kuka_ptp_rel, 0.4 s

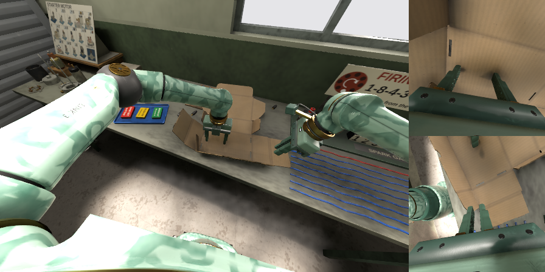R joints 73 53 -68 112 114 -95 7, 460 -181 111, 4 34 -94, 98 -22 -3, 13. L joints 97 9 -115 71 122 -79 83, 528 46 15, -5 0 -100, 1 -100 0, 70. Torso joints 301. Base. Camera 152 16 510, 61 13 -78, 22 -98 0

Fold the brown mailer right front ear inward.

R: PTP_REL {A1 -7.32, A2 6.57, A3 0.35, A4 10.95, A5 -5.21, A6 4.21, A7 -8.36}
R: GRIP(7.4)
